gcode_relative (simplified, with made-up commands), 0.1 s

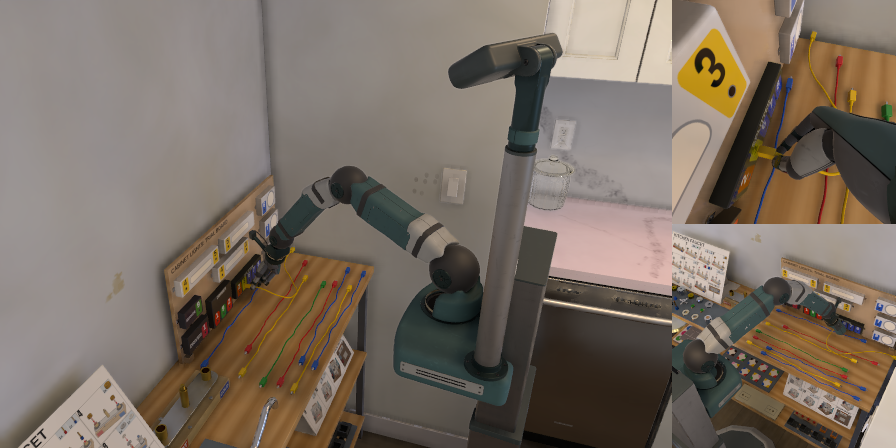R 724 -166 900, 47 49 -73, -1 -83 -56, 0, tips 14 40 123, 16 55 125, 7 44 67. Camera -151 1131 1940, 36 -81 -47, -91 -41 0

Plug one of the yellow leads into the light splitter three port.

G91 G1 X3.4 Y0.9 Z1.3 A0.0 B0.0 C0.0 S0.3
M100 (thumb) 0.1 2.8 -1.6
M100 (index) 0.4 -2.4 -1.5
M100 (middle) 0.0 0.1 -1.8
